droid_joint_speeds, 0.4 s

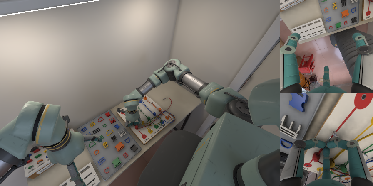R joints 82 33 -112 100 -125 78 -32, 469 -163 775, 0 0 -100, -14 -99 0, 7, tips 0 -12 132, 10 6 133, -10 6 132. L joints 110 42 -93 120 -108 112 -48, 405 172 1070, 0 0 -100, 0 -100 0, 142, tips 0 82 147, 71 -41 147, -71 -41 147. Torso joints 365. Base. Camera 159 149 1537, 43 -54 -73, -78 -62 -1

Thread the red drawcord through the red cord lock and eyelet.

[0.00, 0.00, 0.00, 0.00, 0.00, 0.00, 0.00, 1.00, 0.000, -0.001, -0.002, -0.006, -0.003, -0.004, 0.001, -0.001, -0.005, 0.00, 0.00, 0.00, 0.00, 0.00, 0.00, 0.00, 0.00, 0.000, 0.000, 0.000, 0.000, 0.000, 0.000, 0.000, 0.000, 0.000, 0.000, 0.000, 0.000, 0.000]
